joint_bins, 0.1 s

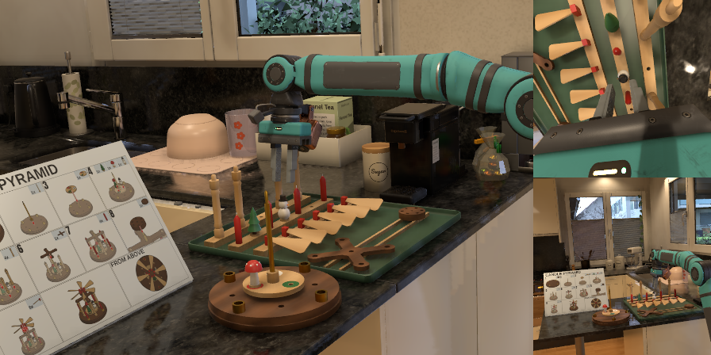R joints 9 16 74 10 90 93, 814 -79 1028, 4 17 -98, 98 -20 0, 27. Camera 111 1480 1469, 42 -87 -25, -91 -41 -8

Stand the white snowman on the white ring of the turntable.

128 128 131 128 125 128 63
